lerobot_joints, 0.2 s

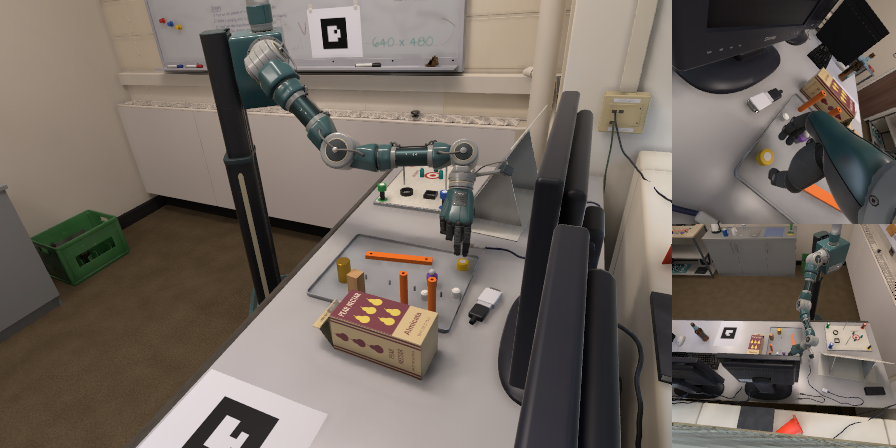R joints 35 34 2 52 -11 -94 90, 505 -587 808, -1 1 -100, -40 -92 0, 46, tips 15 16 124, 23 78 125, 6 77 125, -10 40 66, -22 39 60. Torso joints 726. Base. Camera 174 -1490 1420, 2 87 -49, 99 -8 -10
{"j1.pos": 35.0, "j2.pos": 34.4, "j3.pos": 1.6, "j4.pos": 52.3, "j5.pos": -10.6, "j6.pos": -94.0, "j7.pos": 89.6, "grip.pos": 48, "thumb_x.pos": 15.2, "thumb_y.pos": 16.0, "thumb_z.pos": 124.1, "index_x.pos": 23.4, "index_y.pos": 77.7, "index_z.pos": 125.4, "middle_x.pos": 5.9, "middle_y.pos": 77.2, "middle_z.pos": 124.8, "ring_x.pos": -9.6, "ring_y.pos": 40.4, "ring_z.pos": 66.4, "little_x.pos": -21.6, "little_y.pos": 39.0, "little_z.pos": 59.6, "t1.pos": 725.8, "forward.pos": 0.0, "left.pos": 0.0, "turn_left.pos": 0.0}

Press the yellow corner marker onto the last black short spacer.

{"j1.pos": 36.2, "j2.pos": 33.5, "j3.pos": 1.2, "j4.pos": 45.9, "j5.pos": -11.7, "j6.pos": -88.9, "j7.pos": 92.3, "grip.pos": 48, "thumb_x.pos": 15.3, "thumb_y.pos": 16.0, "thumb_z.pos": 124.1, "index_x.pos": 23.4, "index_y.pos": 77.6, "index_z.pos": 125.5, "middle_x.pos": 5.9, "middle_y.pos": 77.2, "middle_z.pos": 124.8, "ring_x.pos": -9.6, "ring_y.pos": 40.4, "ring_z.pos": 66.5, "little_x.pos": -21.4, "little_y.pos": 39.0, "little_z.pos": 59.7, "t1.pos": 725.8, "forward.pos": -0.1, "left.pos": 0.0, "turn_left.pos": 0.0}
